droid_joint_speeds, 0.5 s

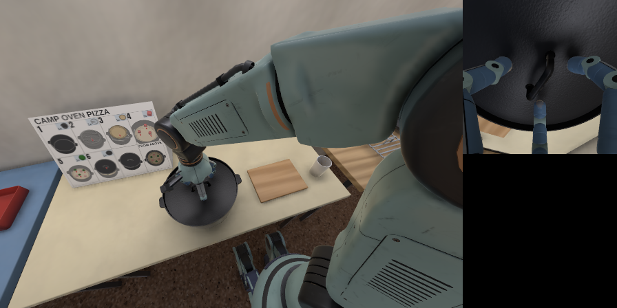R joints -36 1 117 -9 53 38, 305 214 155, 1 0 -100, 100 4 1, 73, tips 0 -45 146, 39 22 146, -38 22 147. Torso joints 157. Base. Camera 53 188 620, 58 -18 -79, -30 -95 0

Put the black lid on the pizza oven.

[-0.04, -0.18, -0.13, 0.02, 0.31, -0.01, 0.48, 0.000, 0.000, 0.000, 0.000, 0.000, 0.000, 0.000, 0.000, 0.000, 0.000, 0.000, 0.000, 0.000]
